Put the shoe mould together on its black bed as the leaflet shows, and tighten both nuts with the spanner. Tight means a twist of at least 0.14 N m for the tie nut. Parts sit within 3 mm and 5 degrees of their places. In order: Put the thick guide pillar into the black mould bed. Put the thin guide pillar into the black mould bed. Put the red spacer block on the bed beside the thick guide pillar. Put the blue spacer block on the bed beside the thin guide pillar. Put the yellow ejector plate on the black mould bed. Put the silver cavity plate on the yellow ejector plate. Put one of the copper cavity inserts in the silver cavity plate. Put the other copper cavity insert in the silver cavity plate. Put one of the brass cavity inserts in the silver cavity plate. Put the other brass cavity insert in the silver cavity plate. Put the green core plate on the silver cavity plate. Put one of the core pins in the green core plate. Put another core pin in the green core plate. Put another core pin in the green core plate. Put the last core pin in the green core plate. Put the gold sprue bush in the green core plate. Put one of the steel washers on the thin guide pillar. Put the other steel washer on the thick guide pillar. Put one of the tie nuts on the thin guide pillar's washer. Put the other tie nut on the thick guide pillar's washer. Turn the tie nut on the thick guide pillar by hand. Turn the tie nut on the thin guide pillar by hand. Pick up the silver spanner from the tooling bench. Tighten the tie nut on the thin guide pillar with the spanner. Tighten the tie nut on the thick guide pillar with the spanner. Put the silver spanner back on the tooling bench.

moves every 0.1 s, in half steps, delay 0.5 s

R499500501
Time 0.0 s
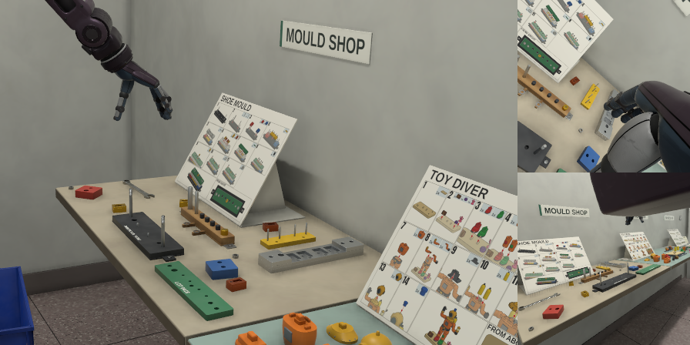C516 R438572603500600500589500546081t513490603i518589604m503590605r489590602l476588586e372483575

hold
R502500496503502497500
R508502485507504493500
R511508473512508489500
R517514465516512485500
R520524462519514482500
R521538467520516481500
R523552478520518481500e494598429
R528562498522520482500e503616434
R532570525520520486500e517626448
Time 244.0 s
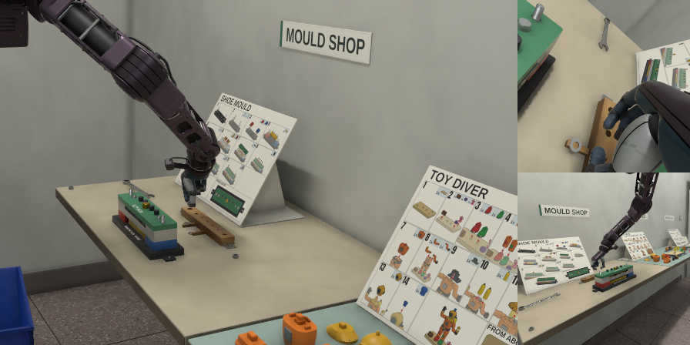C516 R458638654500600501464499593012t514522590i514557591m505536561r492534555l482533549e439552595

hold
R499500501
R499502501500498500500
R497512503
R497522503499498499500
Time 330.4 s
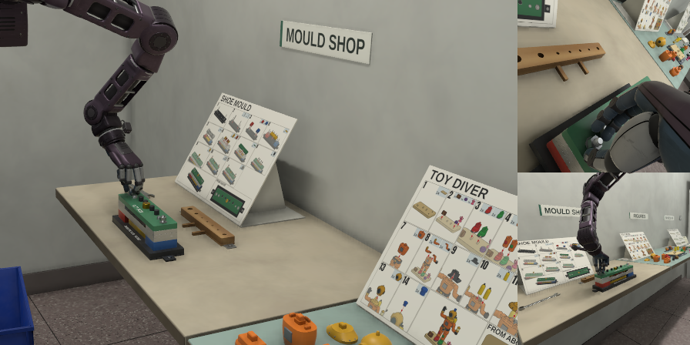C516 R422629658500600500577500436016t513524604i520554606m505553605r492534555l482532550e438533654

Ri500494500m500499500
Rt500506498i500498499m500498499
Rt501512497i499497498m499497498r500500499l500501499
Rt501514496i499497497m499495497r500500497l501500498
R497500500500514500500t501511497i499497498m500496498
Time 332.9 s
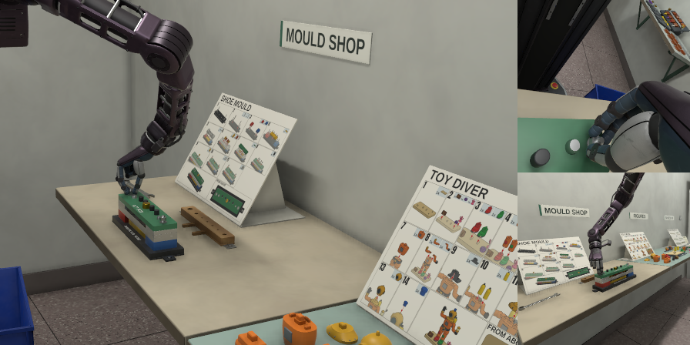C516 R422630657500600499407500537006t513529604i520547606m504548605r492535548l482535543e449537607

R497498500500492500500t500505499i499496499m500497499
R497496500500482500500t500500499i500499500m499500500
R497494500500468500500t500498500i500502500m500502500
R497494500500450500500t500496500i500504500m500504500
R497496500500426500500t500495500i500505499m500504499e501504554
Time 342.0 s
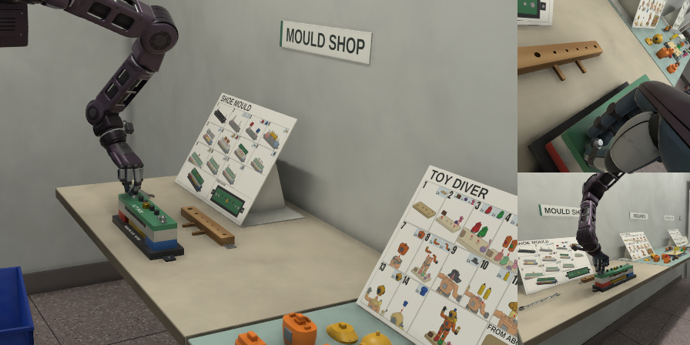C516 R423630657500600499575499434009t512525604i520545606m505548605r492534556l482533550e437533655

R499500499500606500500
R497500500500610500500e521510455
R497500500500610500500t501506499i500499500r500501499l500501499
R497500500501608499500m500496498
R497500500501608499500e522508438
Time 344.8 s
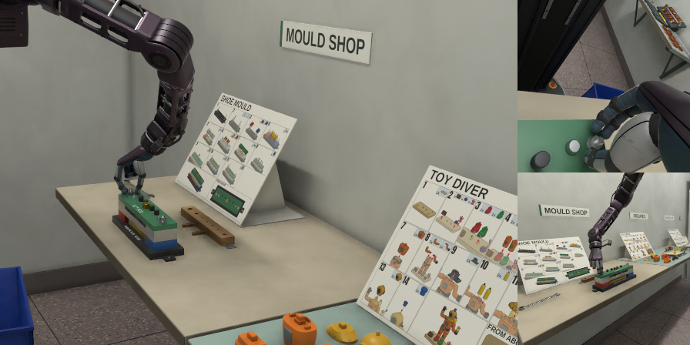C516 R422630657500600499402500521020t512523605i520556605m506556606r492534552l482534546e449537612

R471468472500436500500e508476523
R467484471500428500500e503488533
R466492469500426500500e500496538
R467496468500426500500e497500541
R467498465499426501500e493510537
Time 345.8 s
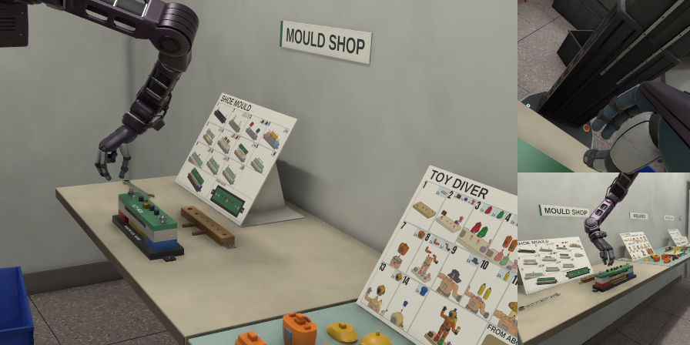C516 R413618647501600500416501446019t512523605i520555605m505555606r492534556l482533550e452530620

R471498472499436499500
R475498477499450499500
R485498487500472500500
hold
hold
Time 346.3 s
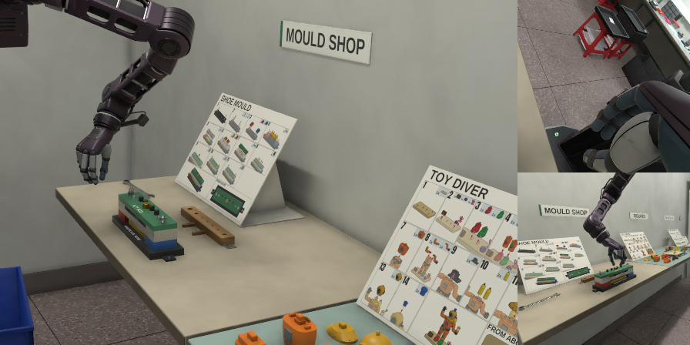C516 R404618638500600501468501405019t512523605i520555605m505555606r492534556l482533550e449532633

hold
hold
B501497500
B504489500
B508478501
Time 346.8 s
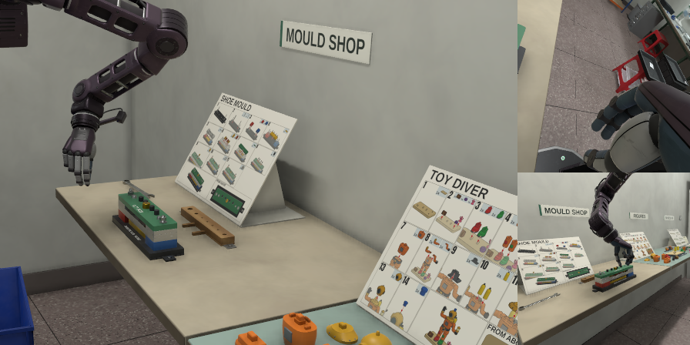C516 R401617635500600501497501400019t512523605i520555605m505555606r492534556l482533550e446534638

B511466501
B514457501
B517451501
B518447501
B518447501
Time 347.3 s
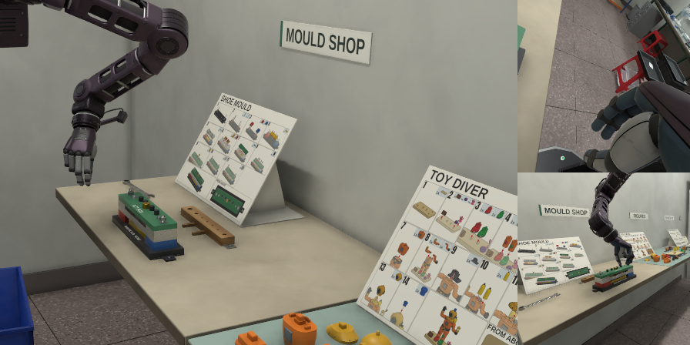C516 R403617634500600500497500400019t512523605i520555605m505555606r492534556l482533550e451534636

B517449502
B516454501
B513461501
B510470501
B506482501
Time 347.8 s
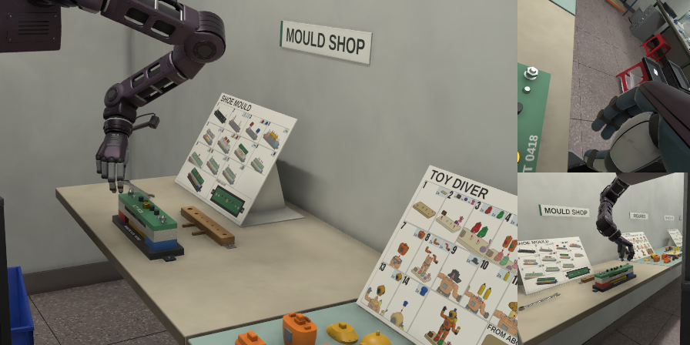C516 R427617621500600501497500400019t512523605i520555605m505555606r492534556l482533550e475534623

B503494500
hold
hold
hold
hold
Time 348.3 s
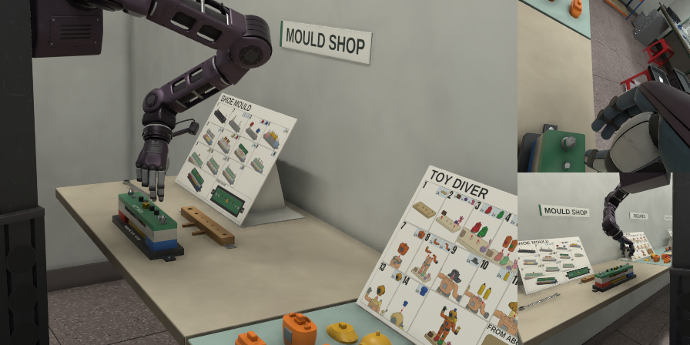C516 R448617611500600501498501400019t512523605i520555605m505555606r492534556l482533550e493534615

hold
hold
hold
hold
hold
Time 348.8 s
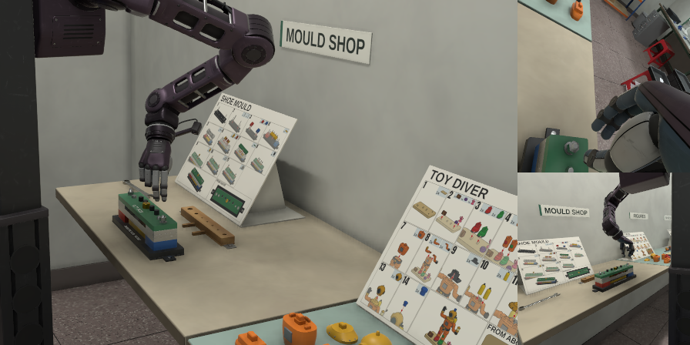C516 R448617611500600500498500400019t512523605i520555605m505555606r492534556l482533550e493534614

R500502500
R503510497
R503520494
R503528494
R501532499
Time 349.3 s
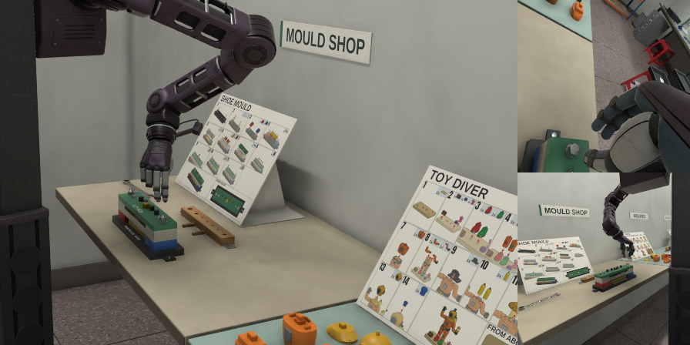C516 R448617611500600500498500400019t512523605i520555605m505555606r492534556l482533550e493534614

R499522501
R499508501
hold
hold
R494512500499500499500t500501500i500499500m500499500
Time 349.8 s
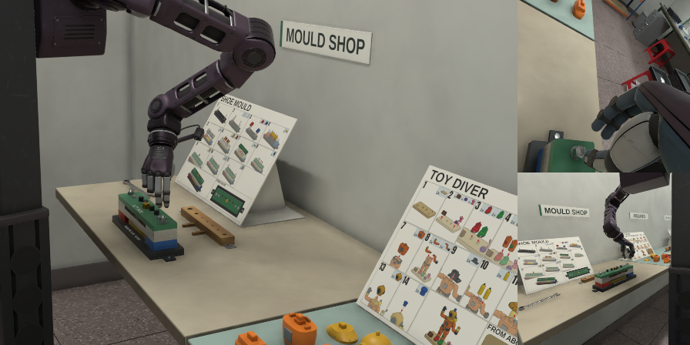C516 R449622610500600500498500400019t512523605i520555605m505555606r492534556l482533550e492537613

R491522503497500500500
R491524503
R496518501
R497512500
R499506501
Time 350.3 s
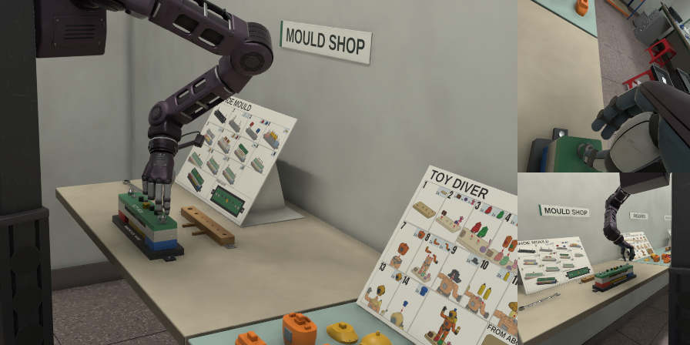C516 R449625610500600500498500400019t512524605i520555605m505555606r492534556l482533550e492538614

R499502501
hold
hold
Rt500505500i500495500m500494500
hold
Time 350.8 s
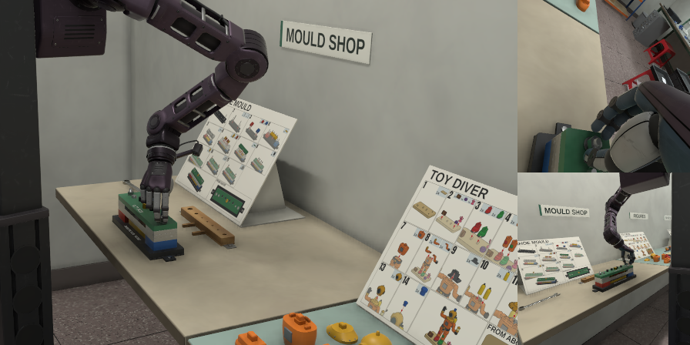C516 R448629610500600499498499400017t512524605i520554605m505554606r492534556l482533550e490542614

Rt500506500i500495500m500494499
Rt500500499i500494500m500494500
Ri500494500m500494500
Rt501506498i499498499m500499499
Rt501512497i499498498m500498497r500500498l501500499
Rt502517496i498497498m500497497l501500498
R497500500499514499500i499495498m500495497r500500497
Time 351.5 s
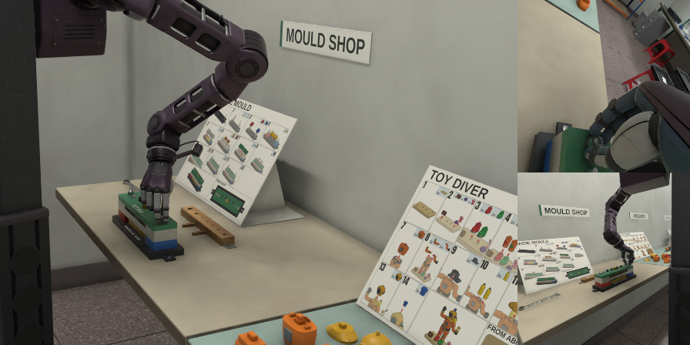C516 R448629610500600499498499400009t512527605i520549606m505548606r492534556l482533550e490541614

R499500499500540497500t502513496l501500498
R497500497501570499500i499493497r499500498l501500498
R497500497500596500500r499500498e526504399
R497500497500610500500r500500498l500500498
R497498497500616500500
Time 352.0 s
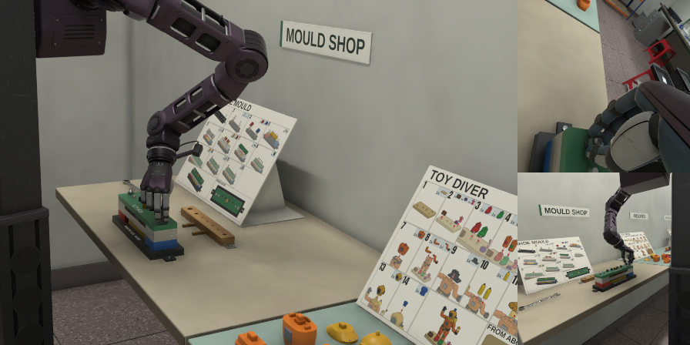C516 R448629610500600499497499400006t512529604i520549606m505547605r492534554l482533549e490542614

R496498498500616500500i498495498r500500498l500500498
R496500498500616500500
R496500498500614500500e495484398
R496498498501616499500t504514496r500501498l500501499
R496498498501610499500
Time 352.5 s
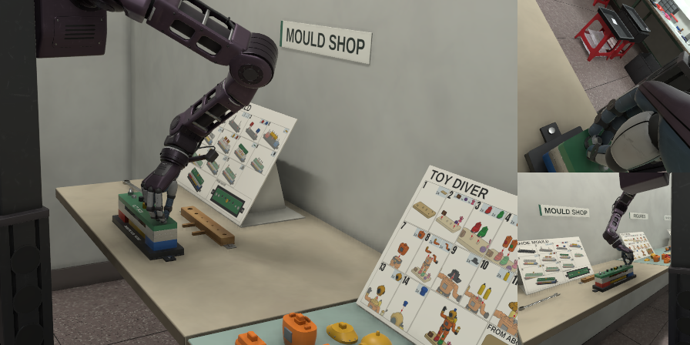C516 R448629610500600499430500429006t511528605i520547605m505546605r492534551l483533546e495541591

R496498498500600500500
R496498498501592501500e466504420
R494498500501586501500
R493498498500582500500t505514495r500501499l500501499
R492498500500580500500e429524419
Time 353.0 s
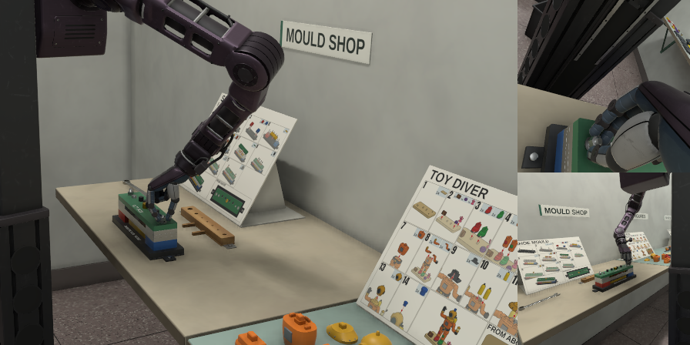C516 R448629610501600499403501523006t511529605i519548605m505547605r492534549l482533544e493538566

R493500501500582500500e423526427
R493498501503584500500e413530434
R494498503501590499500
R493498504501602499500
R494498503501612499500t506514496r499501499
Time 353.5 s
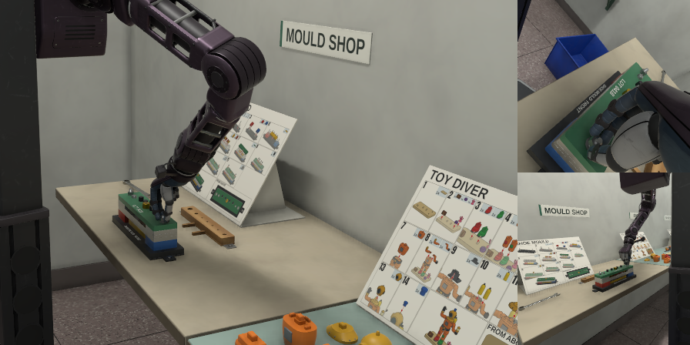C516 R448630610500600499454501589006t511529604i519548605m505547605r492535548l482534543e480542545

R497498503501616499500e321558479
R497498503500616497500
R497498503499618499500e318556540
R497498503499600499500
R497498503499558499500
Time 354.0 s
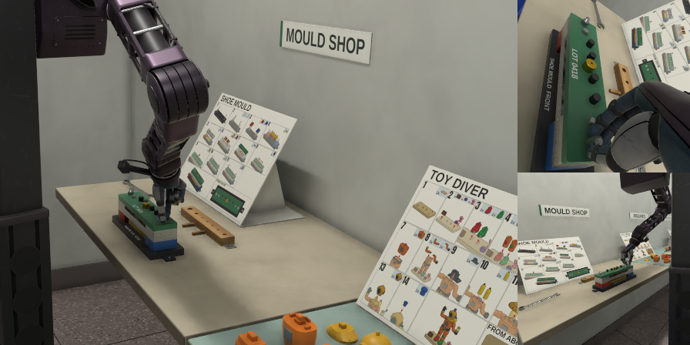C516 R448630610499600500526500596006t511528604i519548605m505547605r492535547l482535543e450553531

hold
Rt505511496i499491497m499493497
hold
Rt503510497i499493498m500495498
R498498504500494500500t501504499i499497499m500499499
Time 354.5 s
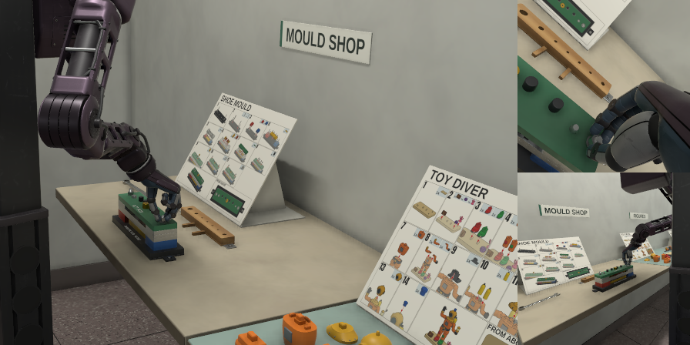C516 R448629610500600500593500536006t512530605i520550605m505548605r491536547l482535543e412565538

R498496504500486500500t499499500i499501500m501502500
R498494504500470500500t499497500i499503500m500504500
R498494504500456500500t499495500i500504500m500505500
R498496504501432501500i500504500m500504500e609466461
R500498503501410501500i500502500
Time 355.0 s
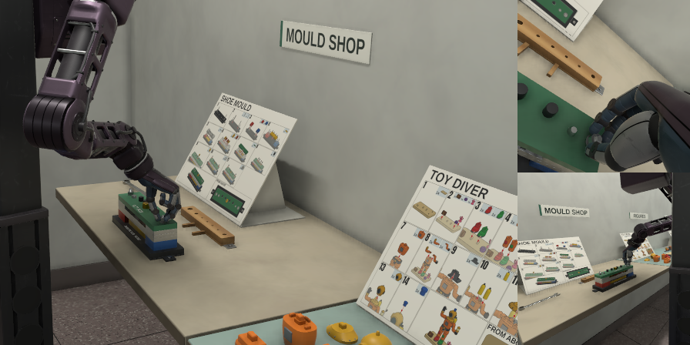C516 R448629610500600500595500533006t514530605i521550606m505546605r491536547l482535543e412565539

R501500501500396500500m500502500r500500501l500500501
R500502503499392501500i500499500r500499503l500500502
R499500501499394501500l500499503
R500500500499396501500r500498505l501498505
R501502499499404501500r500500503l500499503e621454556
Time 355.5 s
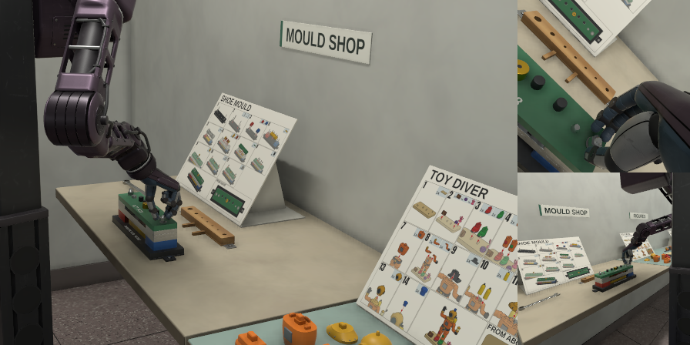C516 R447628610500600500573500568016t513525605i520555606m505553605r491536547l482535543e433558530

R503504497499412501500r500500503l500500503e597464560
R501504499501418501500r500500502l500500501e580472565
R503502500500420500500l501500501e569476567
R503500503500420500500r500500502l501500501e557482570
R498500504500434503500
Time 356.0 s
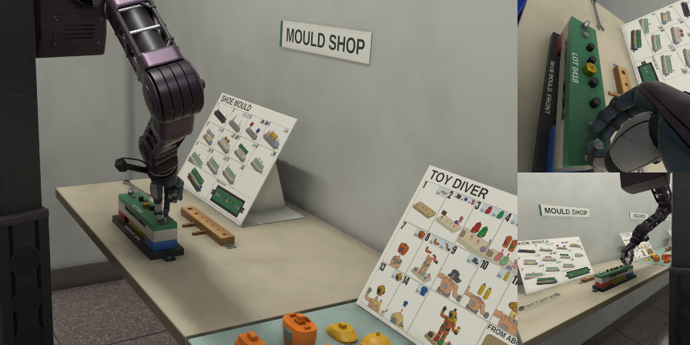C516 R447629610500600499488501599017t513524605i520554606m505554605r491534551l482533547e471545538

R498500504500462503500r500500501l500500501
Rr500499501
R497498500
hold
Rt500506500i500494500m500496500
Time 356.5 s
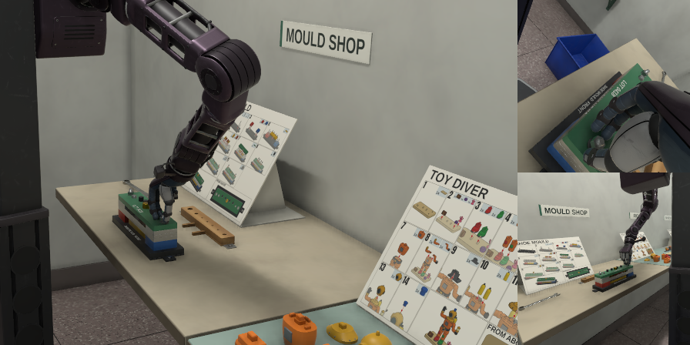C516 R448629610500600500426500567017t513524605i520554606m505554605r491534554l482533549e487540553

Rm500495500
Ri500493499m500495500
Rt500501499i500493499m500495500
Ri500494500m500500499
Ri500495500m500501499
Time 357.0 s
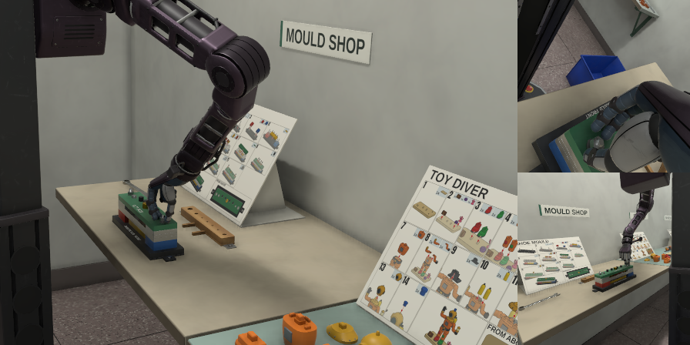C516 R448629610499600500419500559017t513524605i520554606m505554605r491534556l482533550e488540555

Rt500508499i499500499m500497499r500500499
Rt501512497i498498498m500494498r500500498l501500498
R497500503500502500500t500509498i499500499m500495499r500500497
R498500504499524499500t501509497i499498498m500495498
R497500506500550497500t500509497i499497498r500500498l500500498
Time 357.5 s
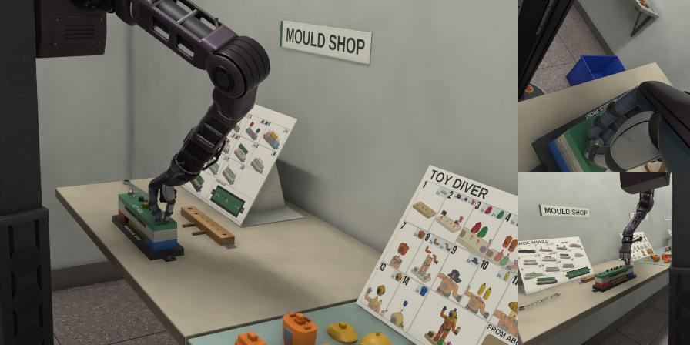C516 R447629610499600500419500559008t513527605i521545606m505550605r491534556l482533550e488540555

R497500506501568499500r500500498
R498498504500574500500t499510497r500500498l500500498
R498498504500578500500t500513496m499495498r500500498l501501498e431522436
R498500504500584500500t500514496i500496499r500500498e421526440
R498500507501590499500m499494497r500500498l500501498
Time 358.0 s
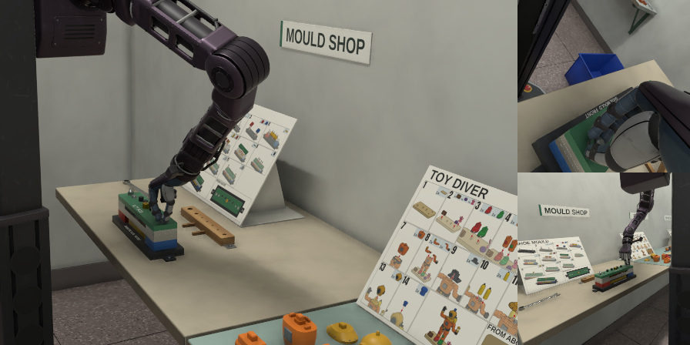C516 R448629610500600499427501568006t513529605i520545605m506550605r492533553l482533548e485541551

R500500506501598499500r500501498
R500498506501610499500i499499499l500500498e337554455
R503500503499618499500
R503500503499622499500
R503500500499604499500m500493497r500501499l500501500
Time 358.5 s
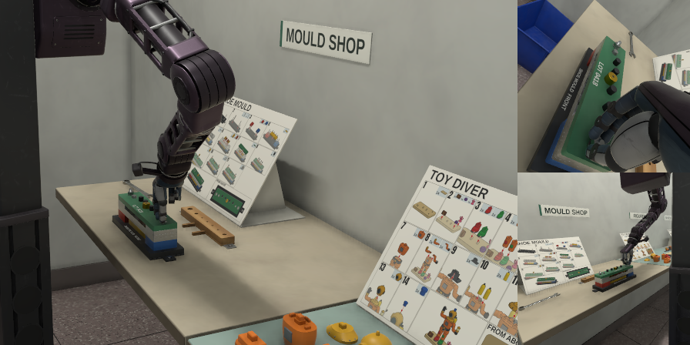C516 R447629610499600499487501599005t513529605i520544604m505549605r492533550l482534545e465547535

R503500500499560499500t499510496l500501500
Rt498507497i500497499m501494497
Rt498508497m500493497r500501499
Rt498510497
Rt499510497
